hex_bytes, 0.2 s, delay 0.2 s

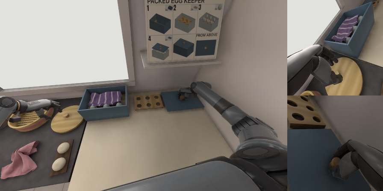R 337 644 555, 0 100 -2, -61 1 79, 20, tips 17 27 123, 25 62 125, 6 63 125, -13 40 66. L -537 502 307, 1 100 0, -41 0 -91, 39, tips 17 -19 123, 26 -74 125, 6 -75 124, -13 -41 67. Base. Camera 1458, 0 74 67, 100 0 0

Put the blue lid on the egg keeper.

808800774800800800F8B8008008008007F27FD8008008007FF8017EA7F88037FF800800800980800800800800800800800800800800800800800800800
